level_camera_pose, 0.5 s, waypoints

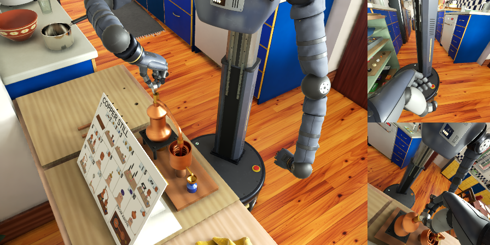R -96 625 823, 0 100 0, 86 0 51, 7, tips 16 36 124, 24 58 125, 6 57 126, -10 43 56, -22 42 51. L 468 1104 902, 48 79 39, 65 -1 -76, 37, tips 15 -21 124, 21 -72 126, 4 -73 125, -13 -73 121, -28 -75 109. Base. Camera 1758, 0 70 72, 100 0 0
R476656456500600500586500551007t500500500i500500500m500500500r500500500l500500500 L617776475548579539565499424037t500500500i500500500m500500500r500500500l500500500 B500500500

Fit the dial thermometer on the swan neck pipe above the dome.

R477656456504600503581495558000t501517494i498492497m500491496r500499500l501499501
